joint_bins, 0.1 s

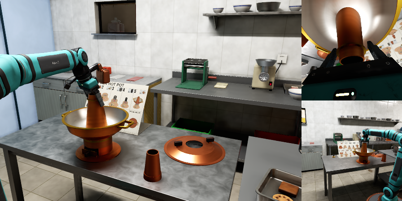R joints -37 -11 102 -13 71 38, 532 290 261, 37 1 -93, -2 100 0, 91. Camera 14 -687 591, 64 72 -29, 75 -66 0

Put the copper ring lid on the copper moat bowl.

128 128 125 128 131 127 212
